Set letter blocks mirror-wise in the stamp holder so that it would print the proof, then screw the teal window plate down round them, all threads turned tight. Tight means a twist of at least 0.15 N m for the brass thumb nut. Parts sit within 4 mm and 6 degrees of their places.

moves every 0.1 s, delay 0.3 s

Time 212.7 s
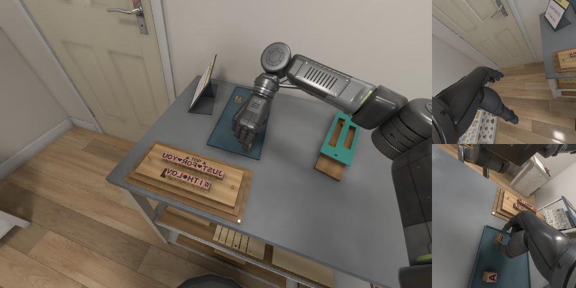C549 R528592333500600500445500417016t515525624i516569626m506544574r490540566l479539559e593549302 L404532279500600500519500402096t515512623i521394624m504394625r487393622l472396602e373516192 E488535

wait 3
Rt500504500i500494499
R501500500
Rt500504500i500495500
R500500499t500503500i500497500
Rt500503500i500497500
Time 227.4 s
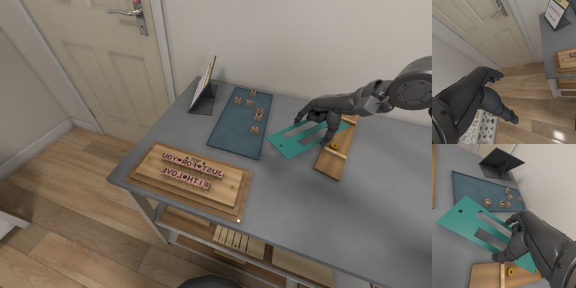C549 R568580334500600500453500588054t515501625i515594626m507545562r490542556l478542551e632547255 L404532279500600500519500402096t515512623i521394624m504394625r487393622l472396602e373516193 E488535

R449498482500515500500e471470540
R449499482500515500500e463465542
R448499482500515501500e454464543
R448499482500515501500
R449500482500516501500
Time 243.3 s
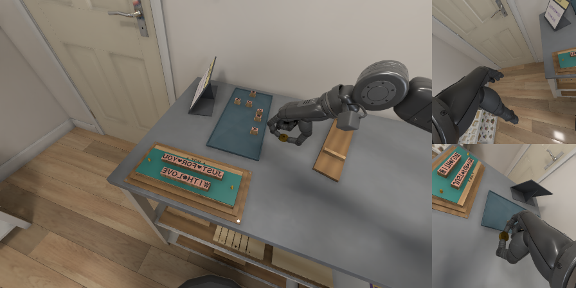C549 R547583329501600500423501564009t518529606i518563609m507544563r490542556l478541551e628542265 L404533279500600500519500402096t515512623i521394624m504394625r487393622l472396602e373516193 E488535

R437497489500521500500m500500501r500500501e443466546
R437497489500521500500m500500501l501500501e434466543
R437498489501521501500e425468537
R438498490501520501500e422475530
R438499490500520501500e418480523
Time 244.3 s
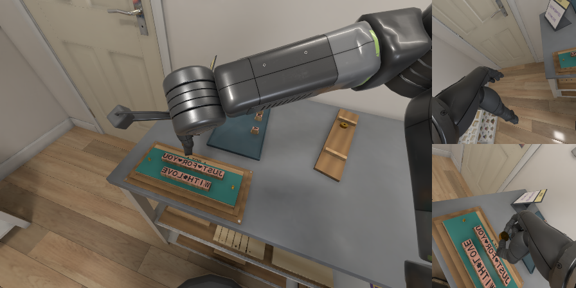C549 R482582320500600500484500599010t518529607i518563609m507545564r490543557l479542552e568514302 L404532279500600500519500402096t515512623i521394624m504394625r487393622l472396602e373516192 E488535

R477510495501508501500t498501499m500500501l500499500
R489514497
R498513499500501500500
R501506500t499502499
Rt500503499i502493496m500500499l500501500
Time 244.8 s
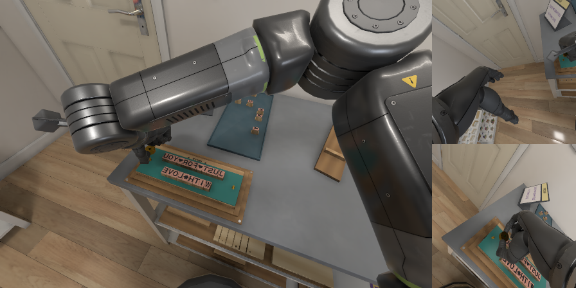C549 R462586317500600500506500600010t517529607i518563609m507545565r490543557l479541552e538515301 L404532279500600500519500402096t515512623i521394624m504394625r487393622l472396602e374516192 E488535

R501499499m500500498r500500499l500501499
hold
hold
hold
hold
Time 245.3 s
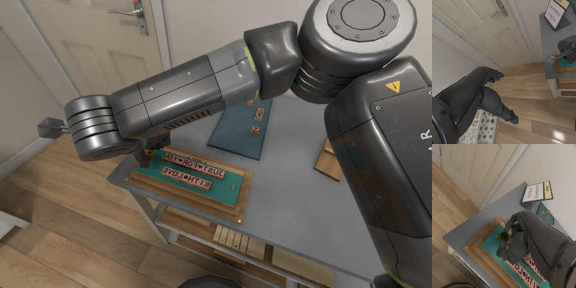C549 R462589317500600500506500600010t517529607i518563608m507545564r490542557l478542552e536517302 L404532279500600500519500402096t515512623i521394624m504394625r487393622l472396602e374516192 E488535

Rr499501499
hold
R502498500
R503498500
R502499499
hold
R501499499
hold
R500499499
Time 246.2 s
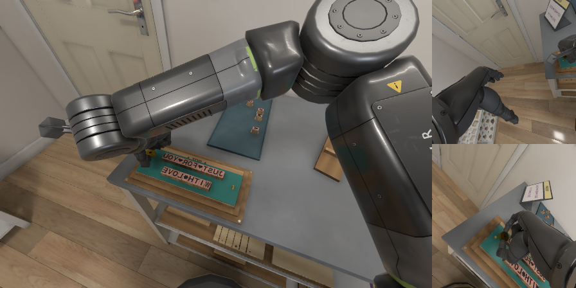C549 R462589317500600500506500600010t517529607i519563608m507545563r489543556l478542551e536517302 L404532279500600500519500402096t515512623i521394624m504394625r487393622l472396602e374516192 E488535

R498501499
R497503499
R497503499
R497503499e494508502
R497503499e496510503
R499504499e498511504
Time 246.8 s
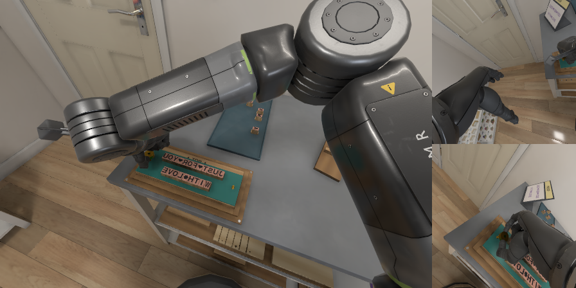C549 R461590317500600500506500600010t517529607i519563608m507545563r489543556l478542551e535518302 L404532279500600500519500402096t515512623i521394624m504394625r487393622l472396602e374516192 E488535

R501502500e500510504
R502501500e500505502
R502501500
R501501500
R501500500
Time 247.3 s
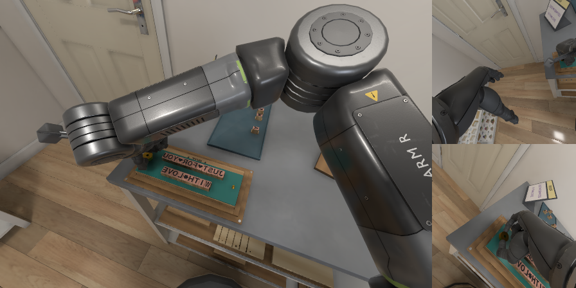C549 R460592316500600500506500600010t517529607i519563608m507545563r489543556l478542551e534522303 L404532279500600500519500402096t515512623i521394624m504394625r487393622l472396602e374516192 E488535

R502500500
R502500500
R501500500
R501501499
hold
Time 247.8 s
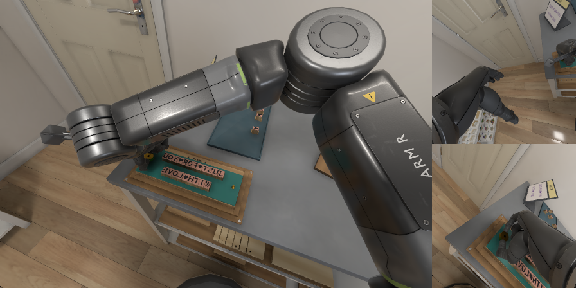C549 R460593317500600500506500600010t517529607i519563608m507545563r489543556l478542551e535523304 L404532279500600500519500402096t515512623i521394624m504394625r487393622l472396602e374516192 E488535

R500501498
hold
R501501499
R501501499
hold
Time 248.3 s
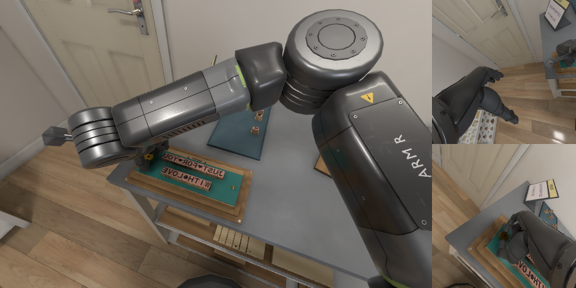C549 R460594317500600500506500600010t517529607i519563608m507545563r489543556l478542551e534523304 L404532279500600500519500402096t515512623i521394624m504394625r487393622l472396602e374516192 E488535

Rt500504497
R501499499t501505497i501492497
hold
hold
hold
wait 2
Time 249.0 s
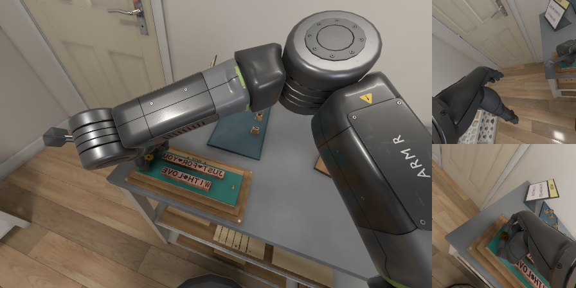C549 R460594317500600500506500600010t517529607i519563608m507545563r489543556l478542551e534523304 L404532279500600500519500402096t515512623i521394624m504394625r487393622l472396602e374516192 E488535

Rt500504499i500496499m500500501r500500501l500500501
Rt500499500i500503500m500500502
Rt500497500i501505500m500500503r500499502l500499502
Rt497498500i504504500r500499502l501499502
Rt492500500i508501500m500500502r500499502
Rt489502500i510497500m500500502r500500502l501500502
Rt490502500i508496500
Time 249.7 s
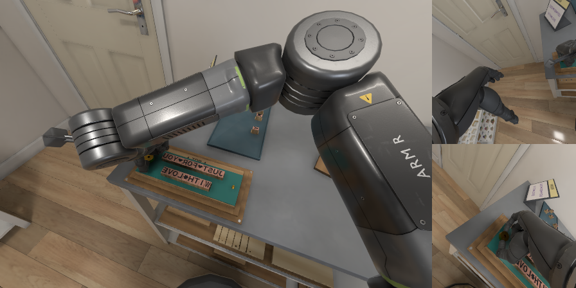C549 R460594317500600500506500600013t517527607i519567608m507545566r490542558l478541553e534523304 L404532279500600500519500402096t515512623i521394624m504394625r487393622l472396602e374516192 E488535

Rt496504499i503495499m500500502r500500501
Rt501506499i498493499r500500501l500500501
Rt505508499i496492498
Rt506506499i496494498
Rm500500501
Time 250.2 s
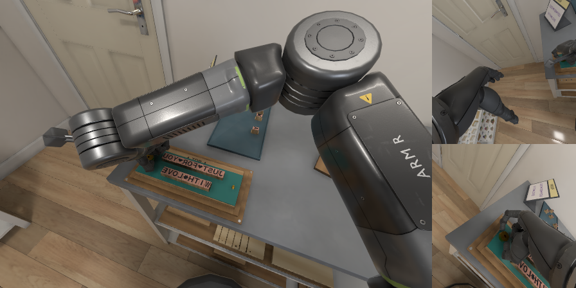C549 R460594317500600500506500600008t506530606i530563608m507545569r490542560l478541555e534523304 L404532279500600500519500402096t515512623i521394624m504394625r487393622l472396602e374516192 E488535

Rt506505498i496495497r500500501
Rt506505498i495495497
Rt508504498i495495497
Rt508504497i494495497
Rt508504497i494494497l501500501
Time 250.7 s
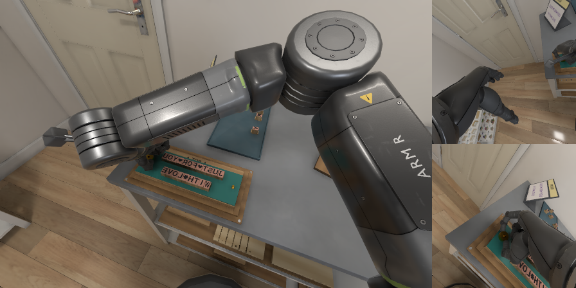C549 R460594317500600500506500600006t508532607i528561608m507545570r490542561l478541556e534523304 L404532279500600500519500402096t515512623i521394624m504394625r487393622l472396602e374516192 E488535

Rt507505497
Rt506505497
Rt502499499i498499499
Rt502498499i499503499
R500499499t501497499i499504499
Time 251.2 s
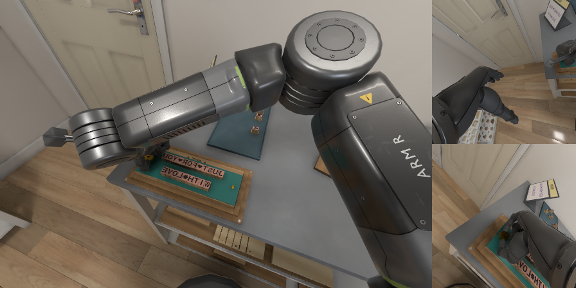C549 R460594317500600500506500600009t517530607i519564609m507545570r490542562l479541557e534523304 L404532279500600500519500402096t515512623i521394624m504394625r487393622l472396602e374516192 E488535

Rt499498500i502503500
Rt493499500i506501500
Rt488501500i510498500
Rt488502500i511496500
Rt493503500i507495500
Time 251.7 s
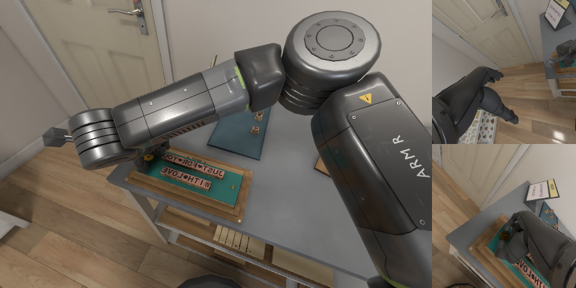C549 R460594317500600500506500600014t519527606i518567608m507545570r490542562l479541557e534523304 L404532279500600500519500402096t515512623i521394624m504394625r487393622l472396602e374516192 E488535

Rt499505500i501494499
Rt503508499i496493498
Rt505508499i495493498
Rt505505499
Ri496495498
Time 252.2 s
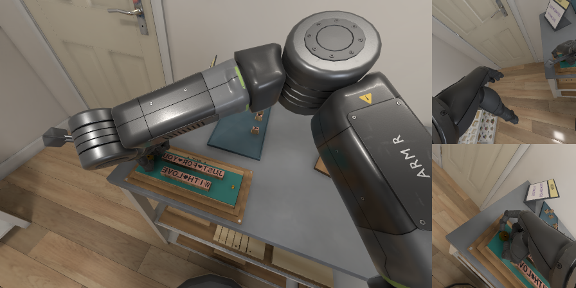C549 R460594317500600500506500600008t506530607i530562608m507545570r490542562l479541557e534523304 L404532279500600500519500402096t515512623i521394624m504394625r487393622l472396602e374516192 E488535

Rt506504498
Rt507504498i495496497
Rt508504497i494495497
Rt508504497i494495497
Rt507504497i495494497
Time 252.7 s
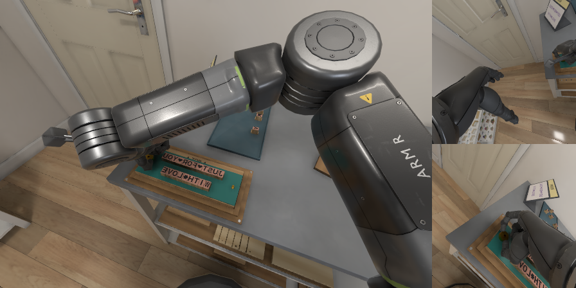C549 R460594317500600500506500600006t509532608i527561609m507545570r490542562l479541557e534523304 L404532279500600500519500402096t515512623i521394624m504394625r487393622l472396602e374516192 E488535

Rt506505497
hold
Rt502498499i499501499
Rt501497499i499504499
Rt500497500i500504500
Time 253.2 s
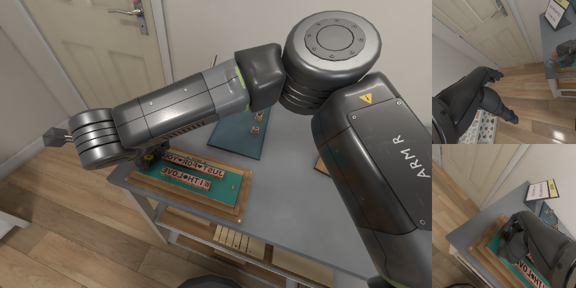C549 R460594317500600500506500600009t518530607i518564609m507545570r490542562l479541557e534523304 L404532279500600500519500402096t515512623i521394624m504394625r487393622l472396602e374516192 E488535

Rt495498500i504503500
Rt490500500i509499500
Rt487502500i511497500
Rt491503500i509495500
Rt496505500i503495500
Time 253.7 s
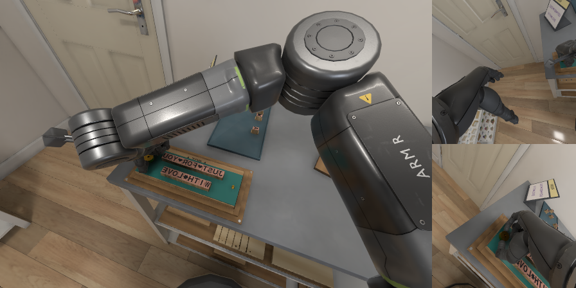C549 R460594317500600500506500600014t517526607i520568608m507545570r490542562l479541557e534523304 L404532279500600500519500402096t515512623i521394624m504394625r487393622l472396602e374516192 E488535

Rt502507499i498493498
Rt505508499i495492498
Rt505505499
Rt505504499i496495498
Rt506504498
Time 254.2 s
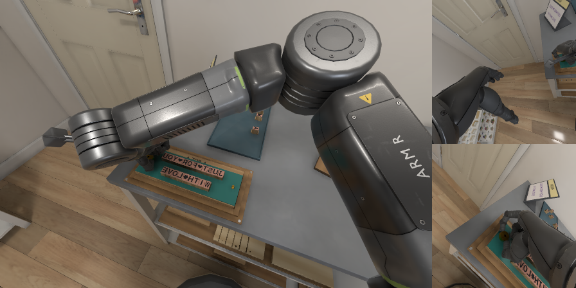C549 R460594317500600500506500600006t506532607i529561608m507545570r490542562l479541557e534523304 L404532279500600500519500402096t515512623i521394624m504394625r487393622l472396602e374516192 E488535

Rt506504498i495496497
Rt508504497i495496497
Rt508504497i494495497
Rt508504497i495494497
Rt506504497i495494497
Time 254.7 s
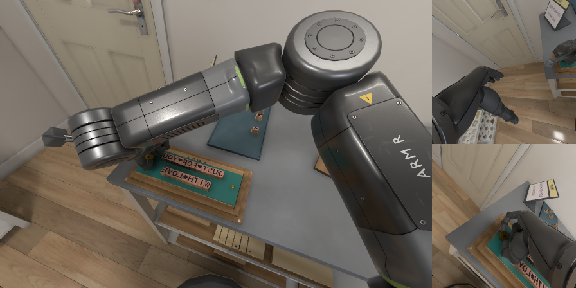C549 R460594317500600500506500600006t509532607i527562609m507545570r490542562l479541557e534523304 L404532279500600500519500402096t515512623i521394624m504394625r487393622l472396602e374516192 E488535

Rt505505497
Rt502498499i498500499
Rt502497499i500503499
Rt501497500i500504500
Rt498498500i503503500
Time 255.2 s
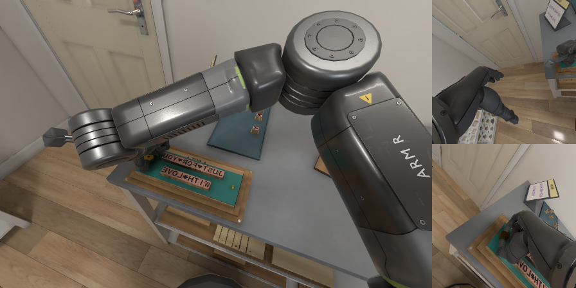C549 R460594317500600500506500600009t518530607i518564608m507545570r490542562l479541557e534523304 L404532279500600500519500402096t515512623i521394624m504394625r487393622l472396602e374516192 E488535

Rt492500500i507501500
Rt488501500i511498500
Rt488502500i510496500
Rt494504500i506495500
Rt500506499i500493499
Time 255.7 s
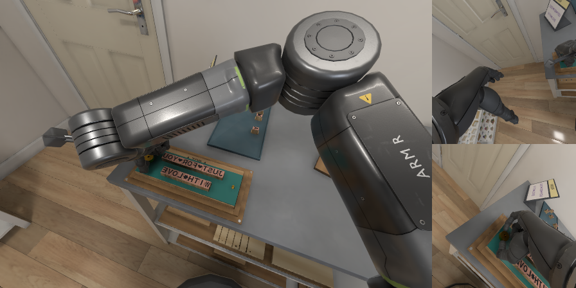C549 R460594317500600500506500600014t514527607i523567608m507545570r490542562l479541557e534523304 L404532279500600500519500402096t515512623i521394624m504394625r487393622l472396602e374516192 E488535

Rt504508499i496492498
Rt505506499i495493498
Rt505505499
Rt506504499i496495498
Rt506504498i495496497
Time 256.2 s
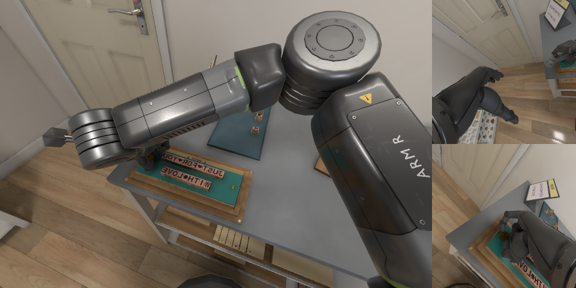C549 R460594317500600500506500600004t507533607i529560608m507545570r490542562l479541557e534523304 L404532279500600500519500402096t515512623i521394624m504394625r487393622l472396602e374516192 E488535

Rt507504498i495496497
Rt507503498i494495497
Rt508504497i495494497
Rt507504497i496494497
Ri497493497
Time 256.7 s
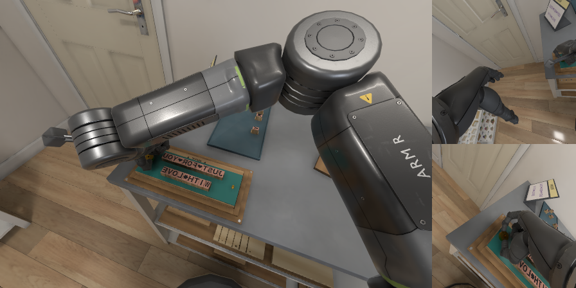C549 R460594317500600500506500600007t512532608i525563609m507545570r490542562l479541557e534523304 L404532279500600500519500402096t515512623i521394624m504394625r487393622l472396602e374516192 E488535

Rt503499499i498499499
Rt502498499i499502499
Rt501497499i499504499
Rt500497500i501503500
Rt494499500i505502500
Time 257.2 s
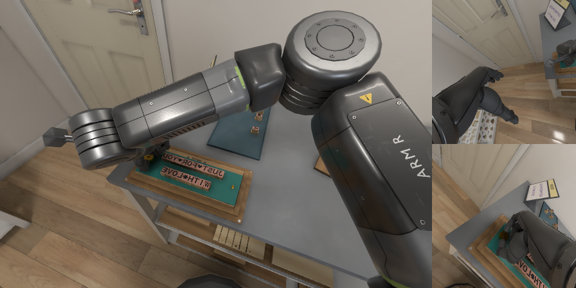C549 R460594317500600500506500600010t518529607i518564608m507545570r490542562l479541557e534523304 L404532279500600500519500402096t515512623i521394624m504394625r487393622l472396602e374516192 E488535

Rt489501500i510499500
Rt487502500i511496500
Rt492503500i508495500
Rt498505500i502494500
Rt503507499i497493498
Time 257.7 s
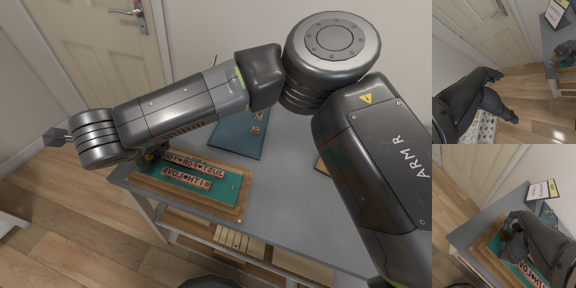C549 R460594317500600500506500600013t511527607i525567608m507545570r490542562l479541557e534523304 L404532279500600500519500402096t515512623i521394624m504394625r487393622l472396602e374516192 E488535

Rt505508499i495492498
Rt505505499i496495498
Rt505504499
Rt506504498i496496497
Rt507504498i495496497
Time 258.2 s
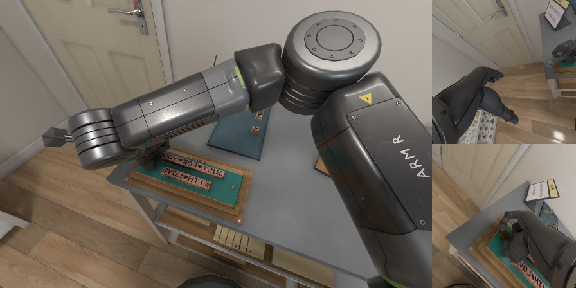C549 R460594317500600500506500600004t507533607i529560608m507545570r490542562l479541557e534523304 L404532279500600500519500402096t515512623i521394624m504394625r487393622l472396602e374516192 E488535

Rt507503498i494496497
Rt508503497i494495497
Rt507504497i495494497
Rt506504497
Rt505505497
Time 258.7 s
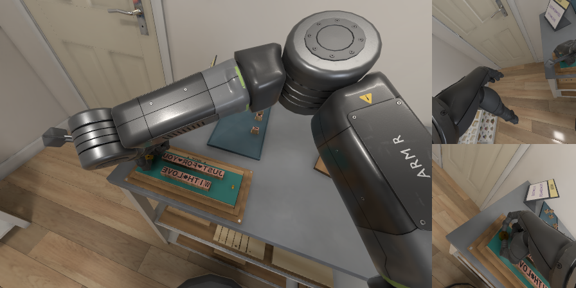C549 R460594317500600500506500600007t513532608i523563609m507545570r490542562l479541557e534523304 L404532279500600500519500402096t515512623i521394624m504394625r487393622l472396602e374516192 E488535

Rt502498499i498500499
Rt502497499i499504499
Rt501497500
Rt497498500i504503500
Rt491500500i508500500
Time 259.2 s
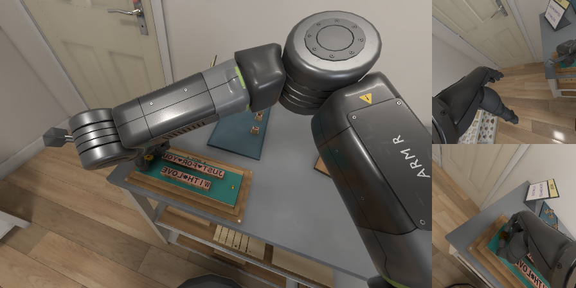C549 R460594317500600500506500600010t519529607i518564608m507545570r490542562l479541557e534523304 L404532279500600500519500402096t515512623i521394624m504394625r487393622l472396602e374516192 E488535

Rt487502500i511497500
Rt489503500i510496500
Rt495504500i504495500
Rt501506499i498493499
Rt505508499i495492498
